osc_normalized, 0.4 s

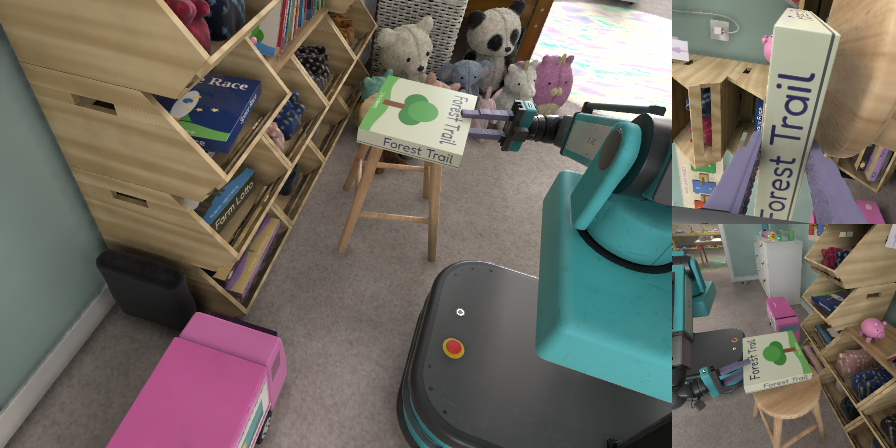R 328 -457 510, 95 31 0, 0 0 -100, 42. Camera 349 596 1157, 18 -66 -73, -94 -34 7

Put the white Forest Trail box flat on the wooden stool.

[-0.157, -0.349, -0.191, 0.004, 0.008, -0.251, 0.41]
